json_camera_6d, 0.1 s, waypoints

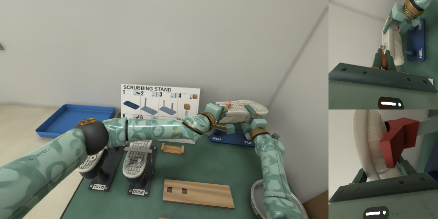R 402 21 691, -1 -63 78, 1 78 63, 77. L 242 13 562, 74 -21 64, -14 88 46, 10. Base. Head 8 39. Camera 1428, 0 -78 -63
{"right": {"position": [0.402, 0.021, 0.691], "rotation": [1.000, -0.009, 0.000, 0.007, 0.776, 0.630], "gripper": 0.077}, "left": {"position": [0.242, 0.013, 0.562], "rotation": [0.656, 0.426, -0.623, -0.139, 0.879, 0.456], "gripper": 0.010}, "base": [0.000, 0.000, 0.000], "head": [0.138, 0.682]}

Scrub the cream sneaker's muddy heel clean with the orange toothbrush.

{"right": {"position": [0.401, 0.022, 0.692], "rotation": [1.000, -0.017, -0.005, 0.017, 0.777, 0.629], "gripper": 0.071}, "left": {"position": [0.242, 0.013, 0.562], "rotation": [0.655, 0.430, -0.622, -0.142, 0.878, 0.457], "gripper": 0.000}, "base": [0.000, 0.000, 0.001], "head": [0.129, 0.682]}
